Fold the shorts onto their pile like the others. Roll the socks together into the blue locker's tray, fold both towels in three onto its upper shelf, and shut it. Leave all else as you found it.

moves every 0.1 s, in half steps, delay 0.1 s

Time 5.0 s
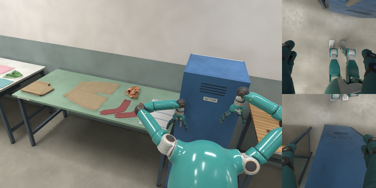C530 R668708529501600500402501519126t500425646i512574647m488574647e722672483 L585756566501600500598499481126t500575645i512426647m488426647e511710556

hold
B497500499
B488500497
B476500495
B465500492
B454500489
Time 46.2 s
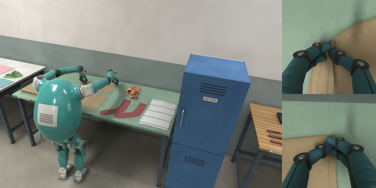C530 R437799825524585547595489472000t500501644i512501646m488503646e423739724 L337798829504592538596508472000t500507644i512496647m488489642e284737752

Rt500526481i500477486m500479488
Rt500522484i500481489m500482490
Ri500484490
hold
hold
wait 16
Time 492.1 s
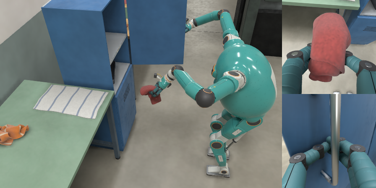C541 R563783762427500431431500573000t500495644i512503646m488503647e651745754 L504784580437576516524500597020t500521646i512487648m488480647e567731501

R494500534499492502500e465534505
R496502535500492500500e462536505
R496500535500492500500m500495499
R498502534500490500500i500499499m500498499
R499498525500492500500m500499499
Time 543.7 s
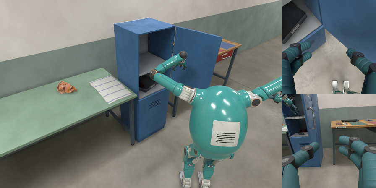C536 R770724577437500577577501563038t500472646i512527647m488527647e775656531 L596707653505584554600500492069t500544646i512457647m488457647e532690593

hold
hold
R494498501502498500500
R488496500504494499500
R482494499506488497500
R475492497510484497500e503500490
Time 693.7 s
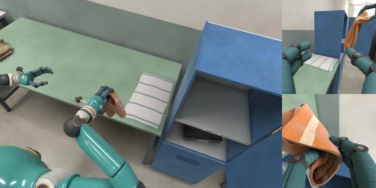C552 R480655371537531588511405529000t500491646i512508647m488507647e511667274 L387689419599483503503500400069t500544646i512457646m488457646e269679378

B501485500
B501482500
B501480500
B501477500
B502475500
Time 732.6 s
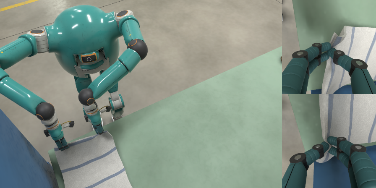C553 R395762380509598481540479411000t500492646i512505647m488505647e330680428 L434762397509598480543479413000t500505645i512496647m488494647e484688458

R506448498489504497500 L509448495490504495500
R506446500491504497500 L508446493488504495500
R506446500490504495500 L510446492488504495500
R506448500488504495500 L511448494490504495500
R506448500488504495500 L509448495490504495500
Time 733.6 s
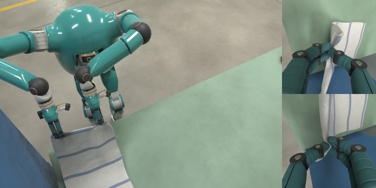C553 R399736379514591462533459415000t500493646i512505647m488505647e325670436 L438736394514592462536460416000t500503644i512497646m488495646e487674464

Lt500482488i500515491m500516491
Lm500516491
hold
Lt500493496i500505498m500507497
Lt500496498i500503499m500505498
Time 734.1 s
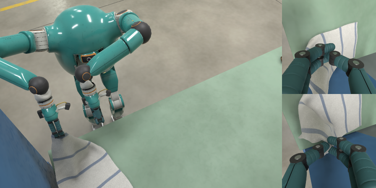C553 R399736379514591462533460415000t500493646i512505647m488505647e325670436 L439736394515591462535460416000t500496641i512503643m488501644e487674464

Lt500497498i500502499m500504498
Lt500501501i500499501m500501500
Lt500503501i500498501m500500501
Lt500504501i500497501m500499501
Lt500507502i500495502m500496501
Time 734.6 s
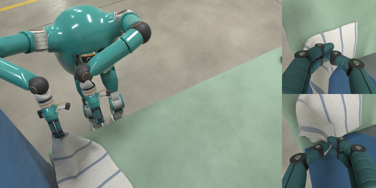C553 R399736379514591462533460415000t500493646i512505646m488505647e325670436 L439736394515591462535460416000t500498642i512501644m488499646e487674464

Lt500507502i500494502m500496501
hold
Lt500506502m500497501
hold
Lt500506502
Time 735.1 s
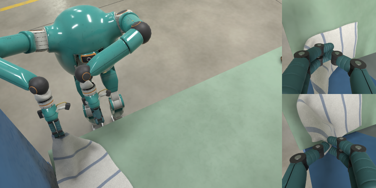C553 R399736379514591462533460415000t500493646i512505647m488505647e325670436 L439736394515591462535460416000t500499641i512501644m488499645e487674464

Lm500496502
Lt500506502i500493503
Lt500507502m500495502
hold
Lt500507502i500492503
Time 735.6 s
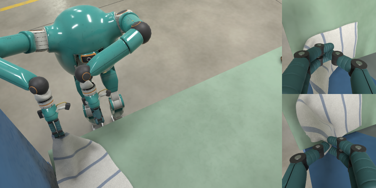C553 R399736379514591462533460415000t500493646i512505646m488505647e325670436 L439736394515591462535460416000t500500640i512501644m488499645e487674464

Lt500507502m500494502
Lt500507502
Lt500507502i500491504
hold
Lm500493503
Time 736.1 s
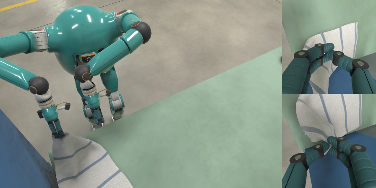C553 R399736379514591462533460415000t500493646i512505647m488505647e325670436 L439736394515591462535460416000t500501639i512501644m488499645e487674464

hold
hold
hold
hold
Lm500501500
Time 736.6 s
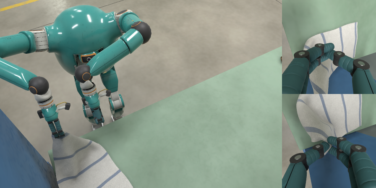C553 R399736379514591462533460415000t500493646i512505646m488505647e325670436 L439736394515591462535460416000t500502640i512502644m488493647e487674464

hold
Lm500503499
hold
Lm500503499
hold
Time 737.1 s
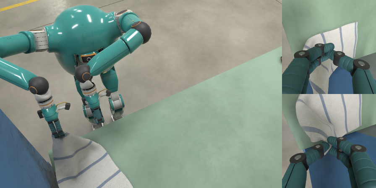C553 R399736379514591462533460415000t500493646i512505646m488505647e325670436 L439736394515591462535460416000t500502640i512502644m488495647e487674464

hold
Lm500502499
hold
hold
Lm500502499
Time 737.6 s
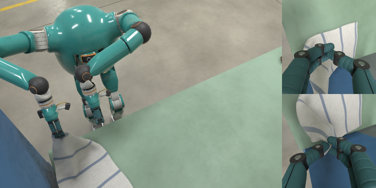C553 R399736379514591462533460415000t500493646i512505647m488505647e325670436 L439736394515591462535460416000t500502640i512502644m488496647e487674464

hold
hold
Lm500503499
hold
hold
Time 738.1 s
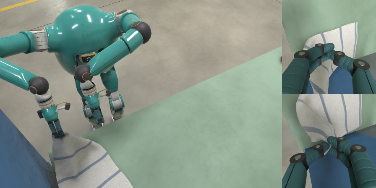C553 R399736379514591462533460415000t500493646i512505647m488505647e325670436 L439736394515591462535460416000t500502640i512502644m488496647e487674464

hold
hold
hold
hold
hold
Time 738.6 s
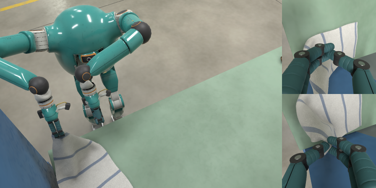C553 R399736379514591462533460415000t500493646i512505646m488505647e325670436 L439736394515591462535460416000t500502640i512502644m488496647e487674464

Lt500506502
hold
hold
hold
hold
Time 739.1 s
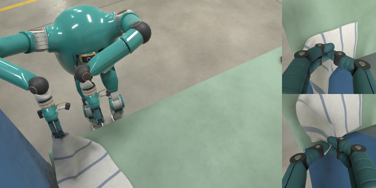C553 R399736379514591462533460415000t500493646i512505646m488505647e325670436 L439736394515591462535460416000t500505640i512497646m488497646e487674464

hold
Lt500492497i500507497m500508496
Lt500508502i500500499m500500499
Lt500502497i500509495m500508496
Lt500504499i500505498m500505498
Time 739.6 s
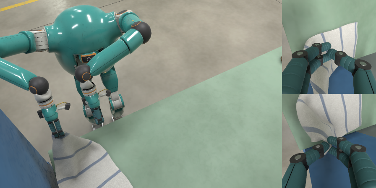C553 R399736379514591462533460415000t500493646i512505646m488505647e325670436 L439736394515591462535460416000t500509641i512496646m488499645e487674464

Lt500493495i500511495m500510495
Lt500488493i500512494m500512493
Lt500494496i500506497m500506496
Lt500501501i500500501m500501500
Lt500508503i500494503m500495502
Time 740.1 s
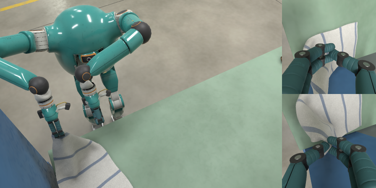C553 R399736379514591462533460415000t500493646i512505647m488505647e325670436 L439736394515591462535460416000t500510640i512502644m488503643e487674464

Lt500508504i500494503m500495503
hold
Lt500494498i500505498m500504498
Lt500480491i500514492m500514492
Lt500474486i500519488m500519488
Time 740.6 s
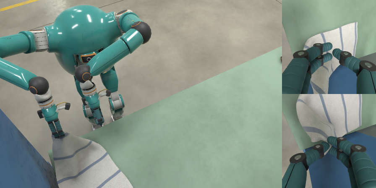C553 R399736379514591462533460415000t500493646i512505646m488505647e325670436 L439736394515591462535460416000t500508640i512503643m488504643e487674464

Lt500481490i500514491m500514491
Lt500490495i500508495m500508495
Lt500498499i500503498m500503498
Lt500503502i500498501m500499501
Lt500509504i500494503m500494503
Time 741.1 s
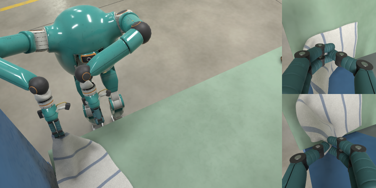C553 R399736379514591462533460415000t500493646i512505646m488505647e325670436 L439736394515591462535460416000t500508640i512502644m488502644e487674464

Lt500509504i500494503
R497504503 L499502504t500509503i500494502m500494502
R493516511 L497502516500498500500t500509502i500489502m500488502
R487528517500498500500 L497502528500496500500t500514502i500479502m500478502
R485532518 L496504533500494500500t500516502i500476501m500477501
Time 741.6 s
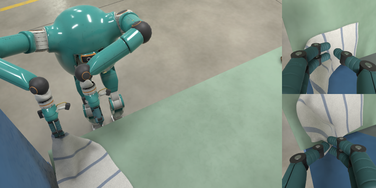C553 R397739381515591462533460415000t500493646i512505646m488505647e323671436 L438737397515591463536460416015t500521644i512489647m488489647e488673465

R485532518500498500500 L496504533499494498500i500480500m500480500
R485532520500498500500 L496504533499494498500t500506500i500489499
R483532520500496500500 L496504533t500501500
R483532520 L496506533502496499500
R485532520500498500500 L496504533502494499500e501486508
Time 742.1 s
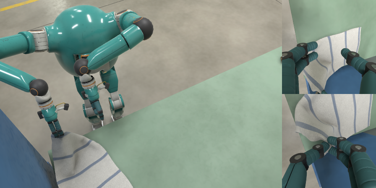C553 R393748386515591463535460416000t500493646i512505646m488505647e318674437 L437738406518591463540459418045t500532645i512470647m488470647e489671467

R487532519500498500500 L496504533e501484510
R485534520500498500500 L496506533500496500500t500499500m500501499
R485538518499496498500 L493514530
R487538517497498499500 L489514525
R485542518496498499500e488512502 L487518523499500498500
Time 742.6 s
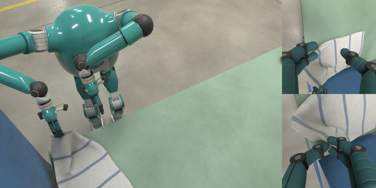C553 R389759392517591462537458417000t500493646i512505646m488505647e314677438 L435741415519591464542459419044t500531645i512470647m488471646e489668469

R485540518e488512502 L487518525497500499500
R487540517497498499500e488512502 L487518525
R487540517497498497500 L487518525
R485540518495498497500 L487520525499500498500
R484540516 L487518523497500499500
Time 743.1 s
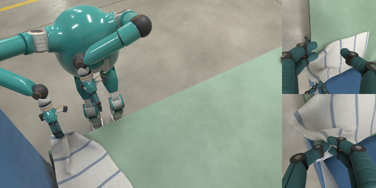C553 R385770396519589459538455419000t500493646i512505646m488505647e310681438 L431746422520590462542457420044t500531645i512470647m488471646e487668468

R486542515497498499500 L487518525
R487540517496498499500 L487520525497500499500
R487536517495498497500 L482528523
R488536514495498497500 L478536522499500498500
R487534513495498497500 L478538522497500499500
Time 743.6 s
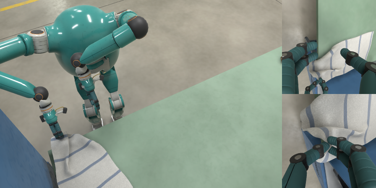C553 R382779400522587456538451422000t500493646i512505646m488505647e307687438 L427752427521589460542455421044t500531645i512470647m488471646e482670466

R488534514495498497500 L478538522497500499500e467508488
R488534514495500497500 L478538522497500499500e465508488
R490530514495500497500 L479534519
R494518508 L489520512
hold
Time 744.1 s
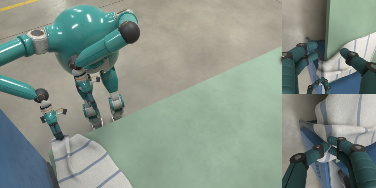C553 R379787404524585453538447424000t500493646i512505646m488505647e305692437 L422761433522588459541453422044t500531645i512470647m488471646e475672463

hold
hold
R497498499501500496500 L490516501493506498500
R497498497503500491500 L480532502486512496500
R497500497505500490500 L476538504484516495500
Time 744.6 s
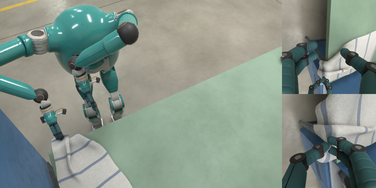C553 R379786403528585454535447423000t500493646i512505646m488505647e303693439 L420766433521585452536448423044t500531645i512470647m488471646e471674461

R497498499505500490500 L478538505484516497500
R497498499506500487500 L480538504484514497500
R497500499506500487500 L478538503484514497500
R497500499505500488500 L476538504484516497500e452520495
R497500499505500490500 L477538506484516497500e452524495
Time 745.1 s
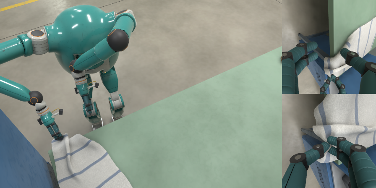C553 R378787403536584459530448420000t500493646i512504646m488505647e299693442 L414776433516576437522435427044t500531645i512470647m488471646e460680459

R497498499505500490500e483508514 L478536505484514497500
R499496498505500488500 L480536502484514497500
R496502499506500487500 L480540502484514495500
R497500499506500487500 L478538503484514495500
R497498499505500488500 L478538505484516497500
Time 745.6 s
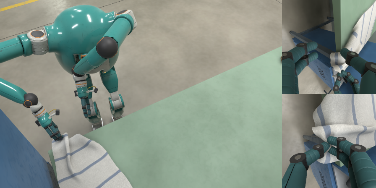C553 R378786403545581463524449417000t500493646i512504646m488505647e295694446 L408786434510565425510424435044t500531645i512470647m488471646e447690457

R497498499505500490500 L478538505484516497500
R497500499505500490500 L478538505484514497500e450542508
R499500498505500490500 L480536502484514497500
R497500499504500492500 L488522502
R500500500
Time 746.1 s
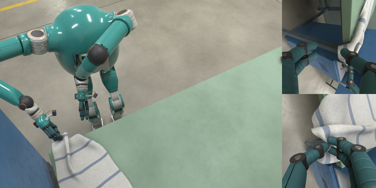C553 R378786403552579467520451415000t500493646i512504646m488505647e294694448 L403794435503556417502417444044t500531645i512470647m488471646e437700458

hold
hold
R496502508500500506500 L510492499506498500500
R492504513500500513500 L521486500513498500500
R492502515501500516500 L525482500515498501500
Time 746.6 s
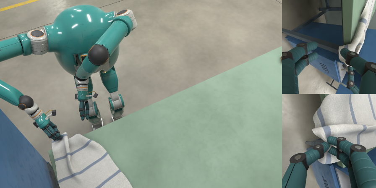C553 R377786404548581467522452415000t500493646i512504646m488505647e294694448 L405792435503560420502420440044t500531645i512470647m488471646e441697458

R492504515503500516500 L525482500515496501500
R493506517503498516500 L525484500515496499500
R492504515503498516500 L525484500515496499500
R492504515501498516500 L525482498515496501500e536466501
R493504517501498516500 L525482498515496501500
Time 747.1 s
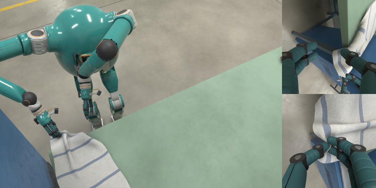C553 R374788409534589469531458415000t500493646i512504646m488505647e295693446 L413788435506571430506430429044t500531645i512470647m488471646e452688457

R493504517503500516500 L525482500515496501500
R492502515502500514500 L525482500515496501500
R492510513502498512500 L522480495513496502500
R491514511503498510500 L517476494513496502500
R492518513505500509500 L516474493515494501500e530466513
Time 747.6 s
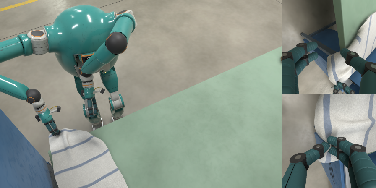C553 R372790412525592471536463414000t500493646i512504646m488505647e297693444 L418783435507579439509439421044t500531645i512470647m488471646e463680458

R492518513504500507500 L516474493515494501500
R493516511502498508500 L516474493515494501500
R493516511502498508500 L517476494515494501500
R494516513504500507500 L516474493514494504500
R492518513504500507500 L516474493516494503500
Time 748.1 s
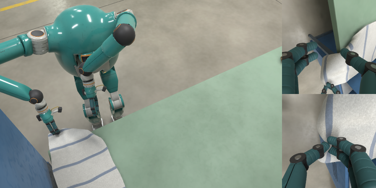C553 R370794416519595474539469414000t500493646i512504646m488505647e300693442 L423776433508587451515451414044t500531645i512470647m488471646e472673462

R492518513504498507500 L518474492515494501500
R491516511504498507500e504512492 L516476493513496502500e524480515
R494510506 L510486497509498501500
hold
R500500500 L500500500
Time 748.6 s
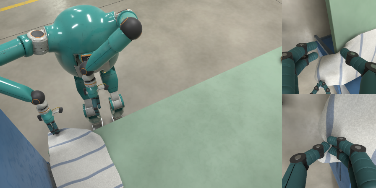C553 R368797418515596477541473413000t500493646i512504646m488505647e301695440 L426771432508591460518460410044t500531645i512470647m488471646e477669465

hold
hold
hold
hold
hold
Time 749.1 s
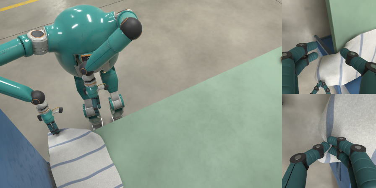C553 R368797418515596477541473413000t500493646i512504646m488505647e301695440 L426771432508591460518459410044t500531645i512470647m488471646e477669465

hold
hold
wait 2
R503516501501500502500
R504530501
R506536498
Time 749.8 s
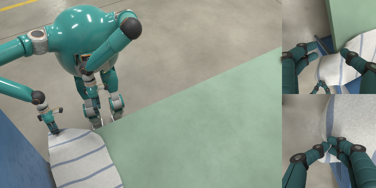C553 R368800418514596477541473413000t500493646i512504646m488505647e302697438 L426771432508591460518459410044t500531645i512470647m488471646e477669465

R506536498
R506536500502500499500
R506534500503500501500
R506534498
R507534496
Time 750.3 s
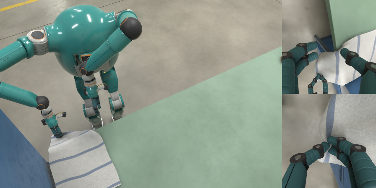C553 R370810418513597478542475413000t500493646i512504646m488505647e307703433 L426771432508591460518459410044t500531645i512470647m488471646e477669465

R508534493
R508534493
R508534493501500502500
R508534493e524516482
R508534493
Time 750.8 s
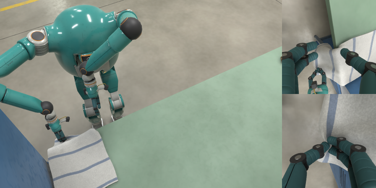C553 R372819416513597479542475413000t500493646i512504646m488505647e313709429 L426771432508591460518459410044t500531645i512470647m488471646e477669465

R508532493502500499500
R503518497
hold
R500500500
hold
